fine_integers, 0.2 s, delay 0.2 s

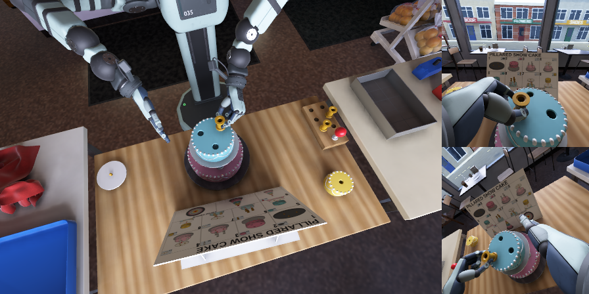R 554 -167 313, 17 92 -34, 74 -35 -57, 25, tips 46 87 63, 22 121 81, 3 129 86, -15 122 82. L 588 -44 240, 28 -71 -65, -94 -34 -3, 9, tips 13 -24 104, 13 -52 105, 6 -37 54, -8 -36 48. Base. Camera 912 -107 799, -40 6 -91, 27 96 -5
55421,-16734,31277,-18591,-7140,-7277,2492,4635,8737,6266,2218,12074,8105,349,12903,8570,-1469,12189,8152,58774,-4359,23992,20316,-14490,9709,871,1275,-2359,10415,1281,-5243,10527,559,-3737,5370,-824,-3586,4826,0,0,0

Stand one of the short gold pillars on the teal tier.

55379,-16731,31297,-18589,-7142,-7276,2446,4640,8738,6270,2200,12013,8151,331,12863,8609,-1452,12123,8235,58725,-4342,23156,20312,-14496,9720,0,1365,-3119,10225,1371,-4470,10315,556,-3744,5394,-817,-3506,4803,6,-6,0
